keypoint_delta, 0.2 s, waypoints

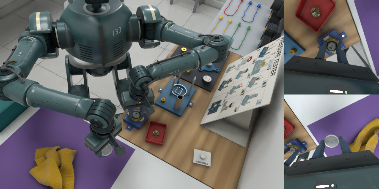R -62 714 333, 0 100 0, -63 0 -77, 46. L 39 758 505, 0 100 0, -97 0 -24, 32. Base. Camera 804, 6 78 62, 100 -8 0

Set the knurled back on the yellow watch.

R500500500494500493506500507 L500497500494500499506500502 B500500500
